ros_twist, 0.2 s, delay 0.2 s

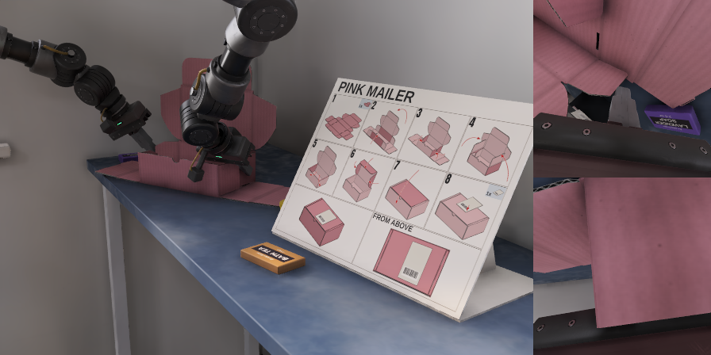R 616 -141 40, 77 1 -64, -1 100 0, 2. L 644 155 48, 50 -35 -79, -5 90 -43, 0. Base. Camera -574 -956 406, 81 52 -26, 54 -84 -1

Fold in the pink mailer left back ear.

right_twist: {linear: {x: 0.000, y: 0.000, z: 0.000}, angular: {x: 0.00, y: 0.00, z: 0.00}}
right_gripper: {position: 0.000}
left_twist: {linear: {x: -0.072, y: -0.113, z: -0.002}, angular: {x: 0.25, y: 0.07, z: -0.03}}
left_gripper: {position: 0.000}
cmd_vel: {linear: {x: 0.000, y: 0.000}, angular: {z: 0.00}}
